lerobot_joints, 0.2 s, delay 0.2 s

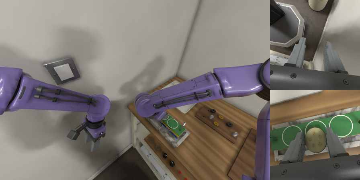R joints 134 20 50 121 -55 -102 -5, 448 -166 978, 33 -53 -78, -85 -53 0, 46. L joints 161 1 24 128 0 -70 12, 315 179 962, -29 29 -91, 71 71 0, 39. Torso joints 725. Base. Head -3 43. Camera 133 -4 1447, 73 -4 -68, -5 -100 0
{"right_j1.pos": 134.2, "right_j2.pos": 19.7, "right_j3.pos": 49.8, "right_j4.pos": 120.6, "right_j5.pos": -54.6, "right_j6.pos": -101.6, "right_j7.pos": -4.9, "right_grip.pos": 49, "left_j1.pos": 161.3, "left_j2.pos": 0.6, "left_j3.pos": 24.1, "left_j4.pos": 127.8, "left_j5.pos": 0.5, "left_j6.pos": -70.1, "left_j7.pos": 12.0, "left_grip.pos": 42, "t1.pos": 725.0, "forward.pos": 0.0, "left.pos": 0.0, "turn_left.pos": 0.0, "pan.pos": -3.0, "tilt.pos": 42.9}

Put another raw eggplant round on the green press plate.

{"right_j1.pos": 132.2, "right_j2.pos": 22.2, "right_j3.pos": 47.5, "right_j4.pos": 120.7, "right_j5.pos": -59.7, "right_j6.pos": -100.0, "right_j7.pos": -6.6, "right_grip.pos": 47, "left_j1.pos": 161.3, "left_j2.pos": 0.6, "left_j3.pos": 24.1, "left_j4.pos": 127.8, "left_j5.pos": 0.5, "left_j6.pos": -70.1, "left_j7.pos": 12.0, "left_grip.pos": 42, "t1.pos": 725.0, "forward.pos": 0.0, "left.pos": 0.0, "turn_left.pos": 0.0, "pan.pos": -3.0, "tilt.pos": 42.9}
